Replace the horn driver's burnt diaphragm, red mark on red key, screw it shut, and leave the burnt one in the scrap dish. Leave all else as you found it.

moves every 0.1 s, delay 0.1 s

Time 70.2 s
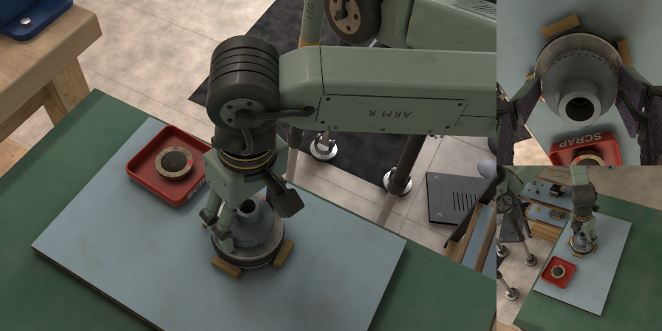C555 R498643330500600500422500438074e588588336

hold
hold
hold
hold
R500500500500504500500
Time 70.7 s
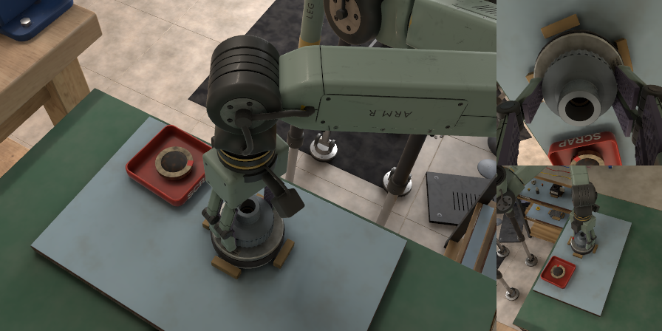C555 R498643330500600500422500437069e588588336

R500501500500522500500
R500501499500542500500
R500501499500552500500
R500501499500553499500
R500501499500554499500e498512495
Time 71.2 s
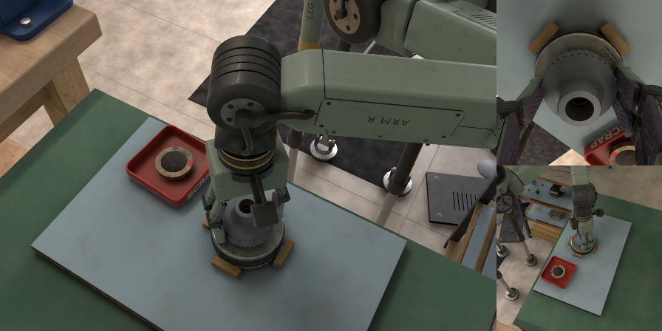C555 R498643330500600500401500484069e588594334

R500501499500555499500e499504498
R500501499500555499500e500502499
R500501499500553499500e499498500
R500501499499553499500
R500502500499554499500e499498500
